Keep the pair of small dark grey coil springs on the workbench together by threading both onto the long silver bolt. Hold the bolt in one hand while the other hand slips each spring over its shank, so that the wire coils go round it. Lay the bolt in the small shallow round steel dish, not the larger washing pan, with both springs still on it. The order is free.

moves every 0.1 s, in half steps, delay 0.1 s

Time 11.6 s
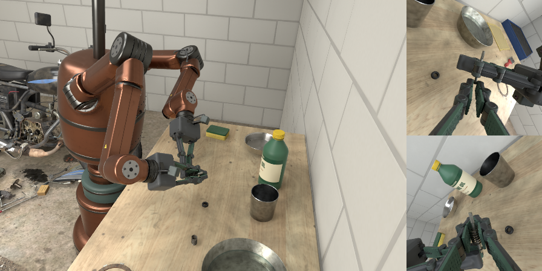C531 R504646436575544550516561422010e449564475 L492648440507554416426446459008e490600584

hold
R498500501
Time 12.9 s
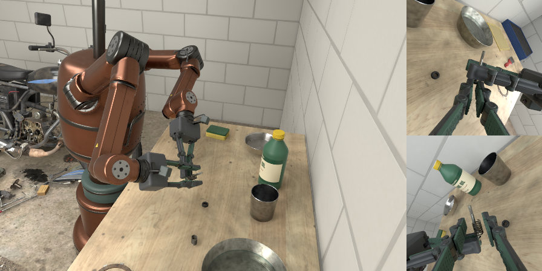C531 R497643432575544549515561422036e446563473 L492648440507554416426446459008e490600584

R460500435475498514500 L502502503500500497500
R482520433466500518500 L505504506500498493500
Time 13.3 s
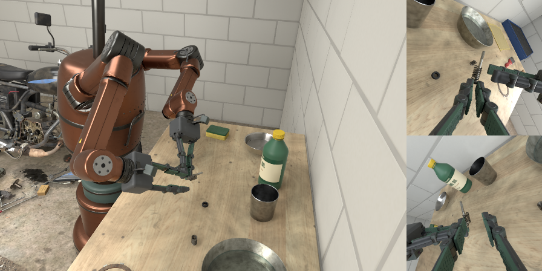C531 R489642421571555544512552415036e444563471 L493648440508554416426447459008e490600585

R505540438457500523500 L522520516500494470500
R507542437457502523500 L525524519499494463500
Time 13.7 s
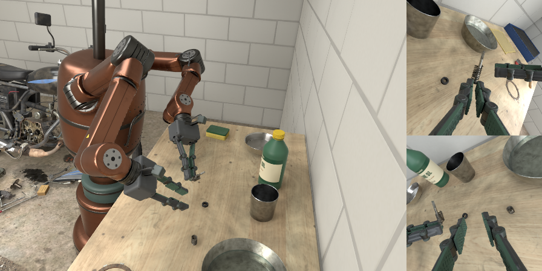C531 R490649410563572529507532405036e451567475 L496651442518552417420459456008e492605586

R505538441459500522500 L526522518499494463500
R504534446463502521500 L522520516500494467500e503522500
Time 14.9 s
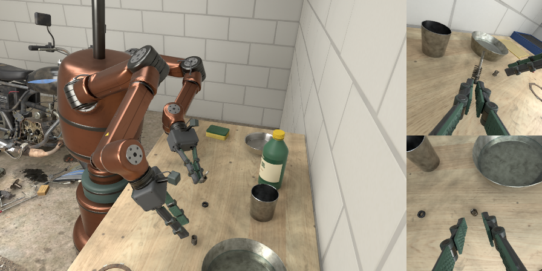C531 R492659396550586502504500400033e460575481 L502657446537544418414484452008e493613587

R524538502
R524542502
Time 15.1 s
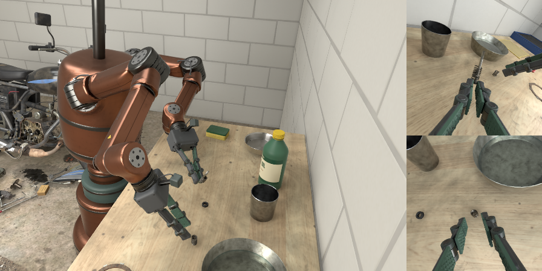C531 R493661396550586502504500400033e461577481 L502657446537544418414484452008e493613587

R522540503
R518532501
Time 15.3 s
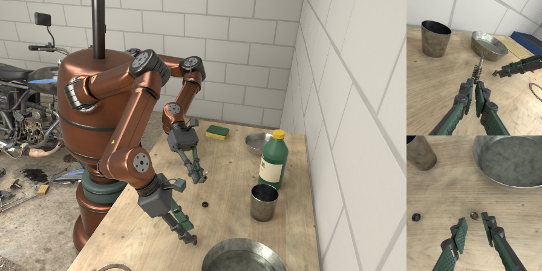C531 R495665396550587502504500400033e461578480 L502657446537544418414484452008e493613587

R516524501
R508514501
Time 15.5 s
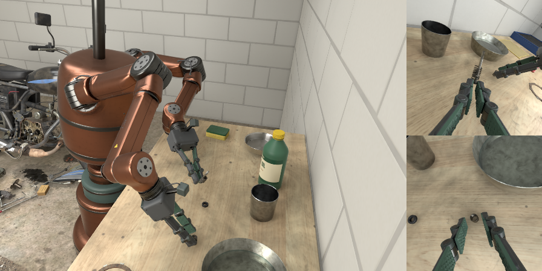C531 R497668397550586502504500400033e462580480 L502657446537544418414484452008e493613587

R504508502
hold
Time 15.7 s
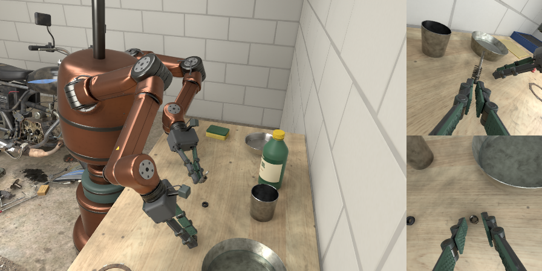C531 R498669396550586502504500400033e463581480 L502657446537544418414484452008e493613587

hold
R500500500500500500467
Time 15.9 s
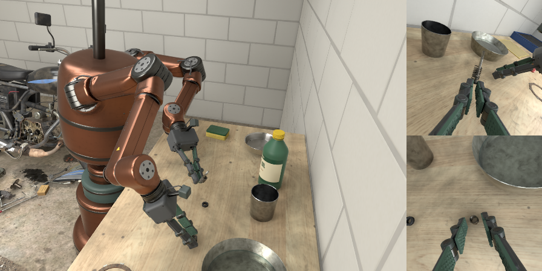C531 R498669397550586502504500400033e463582480 L502657446537544418414484452008e493613587

hold
hold
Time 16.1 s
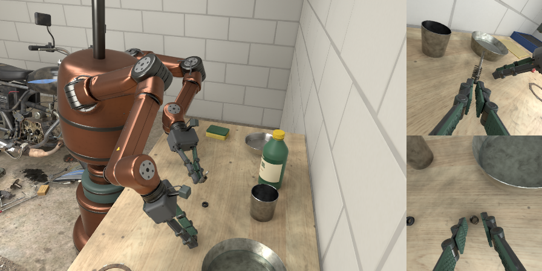C531 R498669396550586502504500400029e463582480 L502657446537544418414484452008e493613587

R500498503
hold
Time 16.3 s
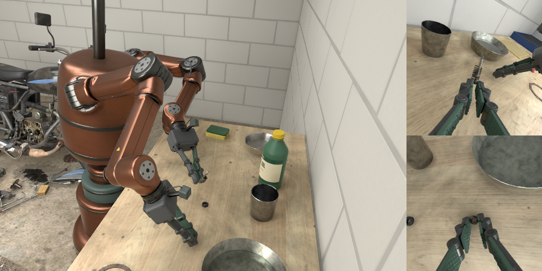C531 R498670396550587502504500400017e463582479 L502657446537544418414484452008e493613587

hold
hold
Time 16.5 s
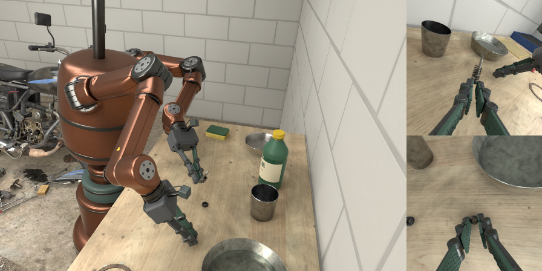C531 R498670397550586502504500400017e463582480 L502657446537544418414484452008e493613587

hold
hold
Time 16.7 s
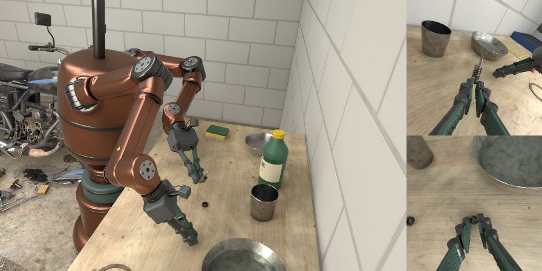C531 R498669397550587502504500400016e463582480 L502657446537544418414484452008e493613587

hold
R500486503501500502500
R501470504502500503500
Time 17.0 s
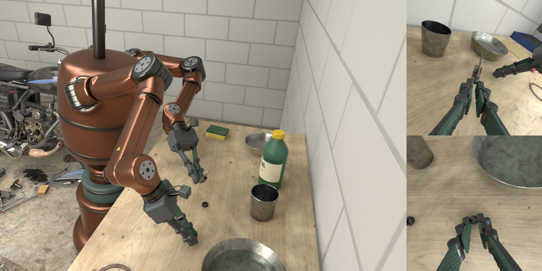C531 R498669397550586502504500400016e463582480 L502657446537544418414484452008e493613587

R504438512506500508500
R506410521511500512500
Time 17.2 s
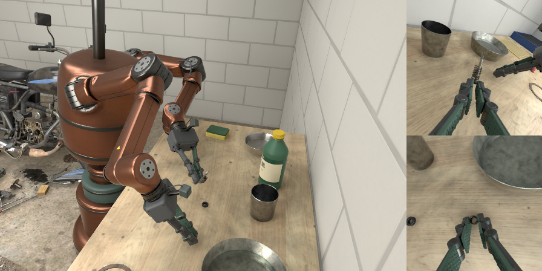C531 R498668397550587502504501400016e463581480 L502657446537544418414484452008e493613587

R511386532515500516500
R513376543517500519500
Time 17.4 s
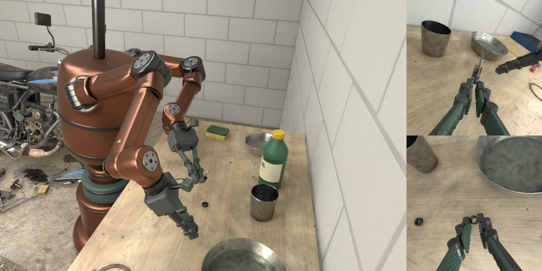C531 R499662398547588504504503400016e462579481 L502657446537544418414484452008e493613587

R520376560520500523500
R527384575523500523500
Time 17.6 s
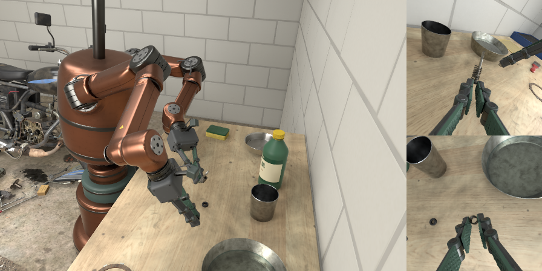C531 R500652401543590509503508400016e461575483 L502657446537544418414484452008e493613587

R534402595525500526500
R540424608529500528500
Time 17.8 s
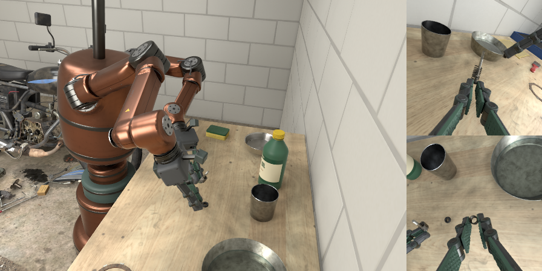C531 R502642407537592514502514401016e461572485 L502657446537544418414484452008e493613587

R542452614529500528500e508498524
R542474611525500526500e514504522
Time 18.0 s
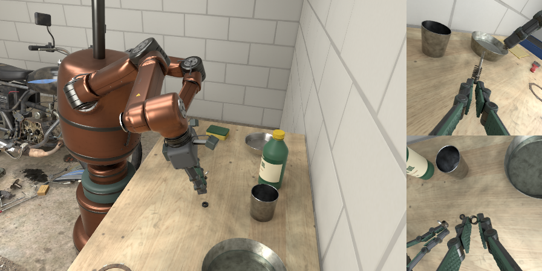C531 R505635415529593520501521402016e461571488 L502657446537544418414484452008e493613587

R534490590520500520500
R524498565513500513500
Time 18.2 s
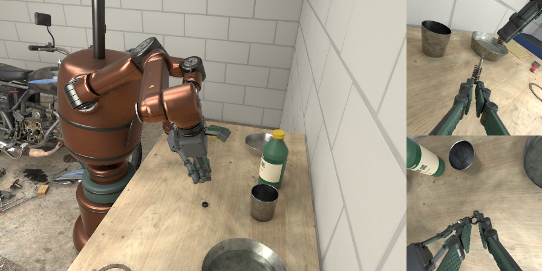C531 R508632425522594528498529404016e462571490 L502657446537544418414484452008e493613587

R512500536508500507500
hold
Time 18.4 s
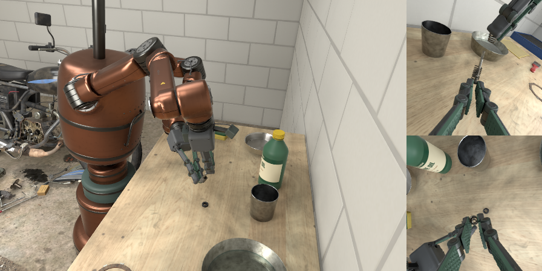C531 R511631431517593531497532405016e463572492 L502657446537544418414484452008e493613587

R501500504
hold
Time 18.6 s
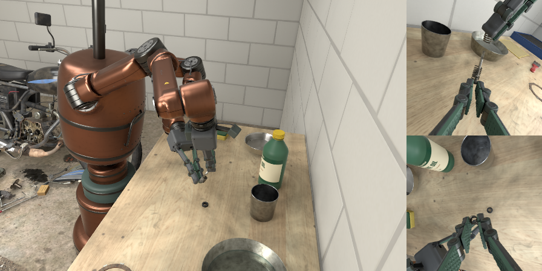C531 R511632433516593533496534406016e464572492 L502657446537544418414484452008e493613587

hold
R495508504
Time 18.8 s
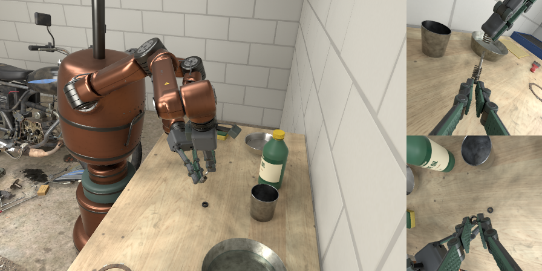C531 R511632433516593533497534406016e464572492 L502657446537544418414484452008e493613587

R492516506
R488522511
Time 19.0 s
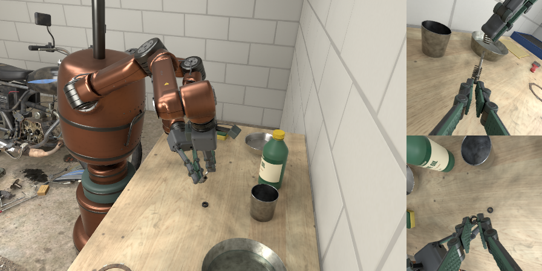C531 R511632433516593533497534406016e464572492 L502657446537544418414484452008e493613587

R487526513
R485530514
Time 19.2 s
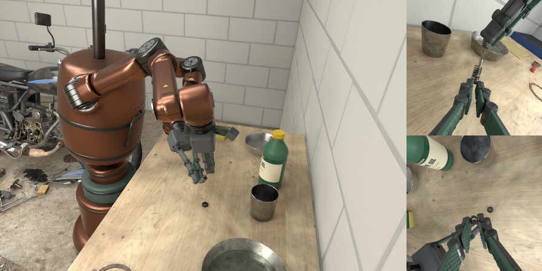C531 R510634434516593533497534406016e464572494 L502657446537544418414484452008e493613587

R484536515
R485534514
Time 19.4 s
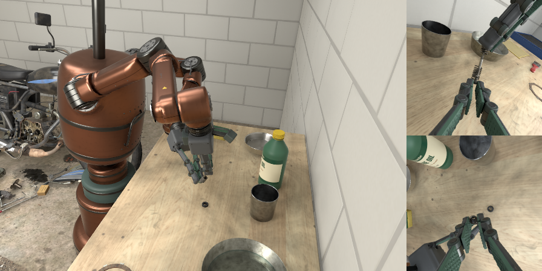C531 R509637435516593533497534406016e465572496 L502657446537544418414484452008e493613587

R488526511
R492516509
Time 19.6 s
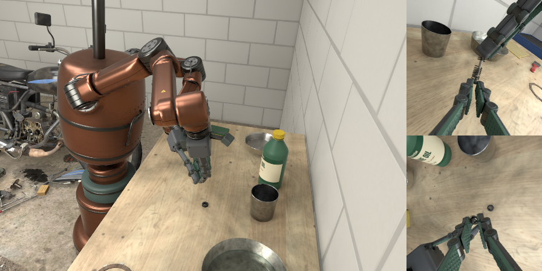C531 R508640436516593533497534406016e466573497 L502657446537544418414484452008e493613587

R495508504500498500515
R497504502
